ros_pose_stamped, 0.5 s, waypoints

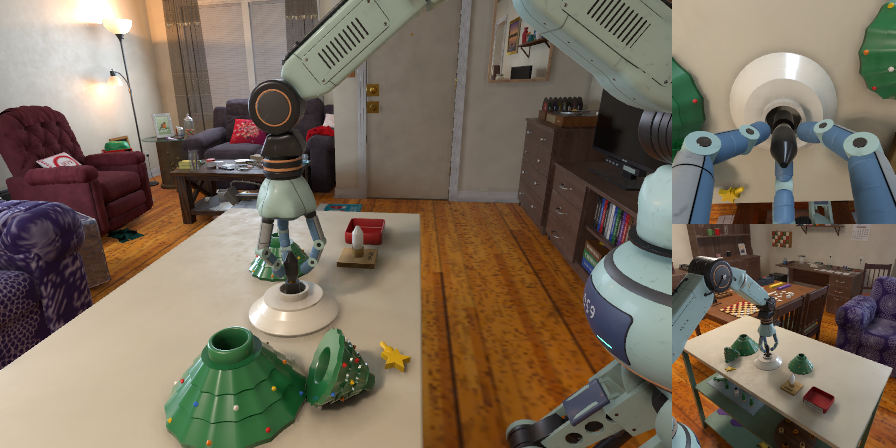R 559 51 890, 0 -1 -100, -55 -84 1, 30, tips 0 -23 146, 19 11 146, -20 12 147. Base. Camera 385 638 1176, 15 -93 -34, -99 -15 -3
pose: {position: {x: 0.5590, y: 0.0511, z: 0.8902}, orientation: {x: 0.958, y: -0.287, z: -0.001, w: 0.005}}
gripper: {position: 0.0297}
thumb: {thumb_x: 0.0000, thumb_y: -0.0231, thumb_z: 0.1463}
index: {index_x: 0.0194, index_y: 0.0112, index_z: 0.1461}
middle: {middle_x: -0.0199, middle_y: 0.0116, middle_z: 0.1468}
base: {forward: 0.0000, left: 0.0000, turn_left: 0.000}

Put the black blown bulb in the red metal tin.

pose: {position: {x: 0.5591, y: 0.0511, z: 0.8901}, orientation: {x: 0.895, y: -0.447, z: -0.002, w: 0.004}}
gripper: {position: 0.0192}
thumb: {thumb_x: 0.0000, thumb_y: -0.0173, thumb_z: 0.1466}
index: {index_x: 0.0152, index_y: 0.0091, index_z: 0.1464}
middle: {middle_x: -0.0149, middle_y: 0.0086, middle_z: 0.1468}
